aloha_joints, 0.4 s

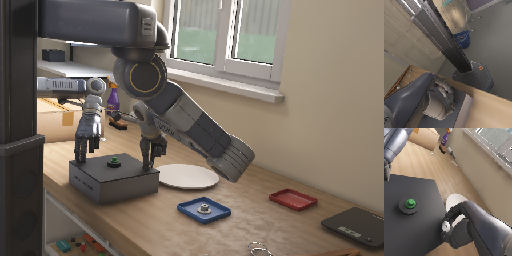R joints 52 50 -100 117 20 -78 54, 426 -94 90, 0 0 -100, 98 21 0, 18, tips 14 29 124, 24 62 126, 7 62 125, -10 40 62, -21 40 56. L joints 34 64 -86 82 100 -101 -106, 375 113 89, 0 0 -100, 91 41 0, 17, tips 16 -31 124, 25 -62 126, 6 -64 125, -10 -40 61, -21 -39 56. Torso joints 551. Base. Camera -739 -602 523, 93 29 -23, 32 -94 9
[0.595, 1.121, -1.508, 1.427, 1.737, -1.764, -1.844, 0.18, 0.016, -0.031, 0.124, 0.025, -0.062, 0.126, 0.006, -0.064, 0.125, -0.010, -0.040, 0.061, -0.021, -0.039, 0.056, 0.908, 0.873, -1.747, 2.050, 0.350, -1.354, 0.944, 0.19, 0.014, 0.029, 0.124, 0.024, 0.062, 0.126, 0.007, 0.062, 0.125, -0.010, 0.040, 0.062, -0.021, 0.040, 0.056, 0.551, 0.000, 0.000, 0.000]

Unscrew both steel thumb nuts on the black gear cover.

[0.635, 1.108, -1.508, 1.459, 1.731, -1.723, -1.769, 0.02, 0.018, -0.058, 0.114, 0.022, -0.047, 0.120, 0.005, -0.051, 0.120, -0.010, -0.041, 0.058, -0.021, -0.041, 0.052, 0.939, 0.909, -1.761, 2.047, 0.420, -1.274, 0.855, 0.03, 0.019, 0.057, 0.114, 0.021, 0.047, 0.120, 0.006, 0.050, 0.119, -0.010, 0.041, 0.058, -0.021, 0.040, 0.054, 0.551, 0.000, 0.000, 0.000]
